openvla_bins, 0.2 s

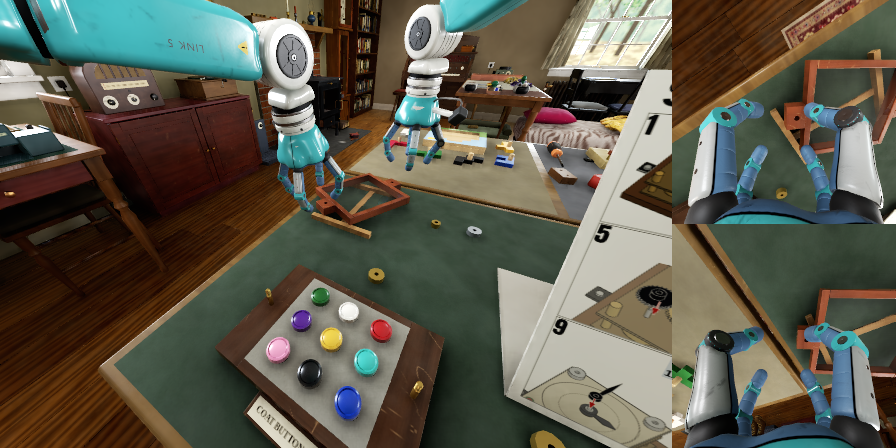R 165 -149 505, 3 76 65, -97 -14 20, 62, tips 0 -38 123, 38 0 123, 0 38 123, -38 0 123. L -41 -60 428, 15 69 71, 23 -72 65, 61, tips 0 37 123, 37 0 123, 0 -37 123, -37 0 123. Base. Head -10 37. Camera 271, 0 -80 -60

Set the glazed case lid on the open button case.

126 130 134 128 129 129 125 128 128 128 128 128 128 128 128 128 128 128 128 124 131 129 128 128 128 126 128 128 128 128 128 128 128 128 128 128 128 128 128 128 128 128 128
